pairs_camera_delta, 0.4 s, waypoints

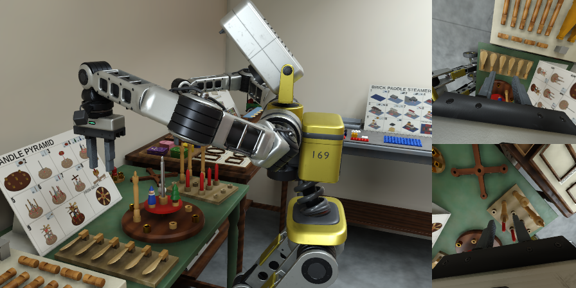R -132 -12 1588, -2 96 29, 84 -15 53, 38. L -270 48 968, -2 96 29, -92 -13 36, 36. Base. Camera 642, 2 -96 -29

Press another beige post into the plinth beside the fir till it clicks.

R: position x=-1 y=+57 z=+18 | L: position x=+0 y=+0 z=+0 | base forward=+0 left=+0 turn_left=+0.0
